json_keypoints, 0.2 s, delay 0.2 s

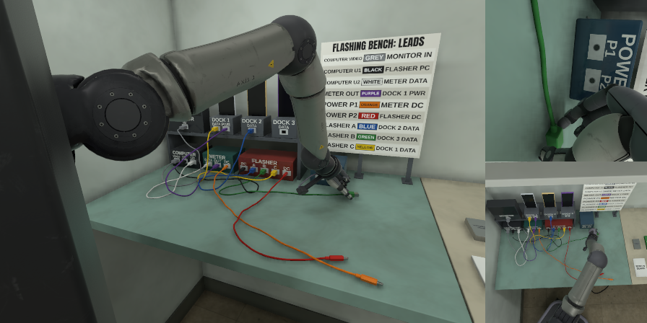R 204 -715 11, -37 -53 -76, 82 -58 0, 14, tips 13 20 105, 13 57 105, 5 37 62, -8 34 56. Base. Camera -298 -148 362, 85 -41 -33, -45 -89 -5
{"arm": {"points": [249.1, -652.4, 103.1, 190.4, -705.7, 11.4, 218.2, -725.3, 11.4], "thumb": [12.7, 20.4, 104.6], "index": [12.7, 57.4, 105.1], "middle": [5.4, 36.7, 62.5], "ring": [-8.2, 33.8, 55.6]}, "base": [0.0, 0.0, 0.000]}

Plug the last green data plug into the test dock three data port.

{"arm": {"points": [249.1, -652.2, 101.8, 193.7, -707.9, 10.2, 214.9, -722.8, 10.1], "thumb": [13.0, 26.7, 104.6], "index": [12.6, 53.5, 105.1], "middle": [5.3, 36.7, 62.1], "ring": [-8.2, 33.8, 55.1]}, "base": [0.1, 0.0, 0.000]}
